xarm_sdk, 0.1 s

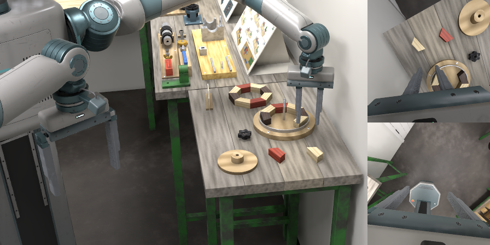R 442 -8 1080, 0 0 -100, 0 -100 0, 128. L 358 748 878, -1 0 -100, -76 -65 1, 43. Base. Camera 1359 -376 1760, -71 48 -51, 59 81 -6
right.set_servo_cartesian([442.2, -8.2, 1080.0, 179.9, 0.1, 0.0])
right.set_gripper_position(850)
left.set_servo_cartesian([358.0, 747.9, 877.8, 179.6, 0.2, -49.2])
left.set_gripper_position(285)
base.move(0.0, 0.0, 0.0)

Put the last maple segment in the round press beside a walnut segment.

right.set_servo_cartesian([442.2, -8.1, 1080.0, 179.9, 0.1, 0.0])
left.set_servo_cartesian([406.0, 721.3, 872.2, 179.6, 0.2, -28.2])
